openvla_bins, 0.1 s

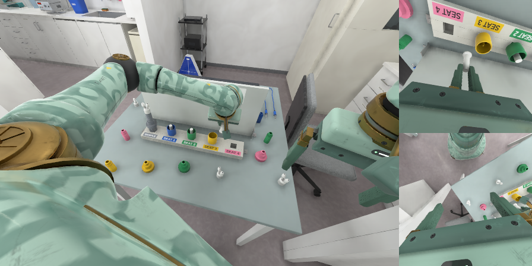R 217 80 260, 0 67 74, -85 -40 35, 110. L 99 -41 629, 10 26 96, -97 -17 15, 14. Base. Head 39 48. Camera 577, 0 -67 -74

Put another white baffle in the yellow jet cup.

128 128 128 128 128 128 255 120 130 126 128 128 128 26 128 128 128 128 128
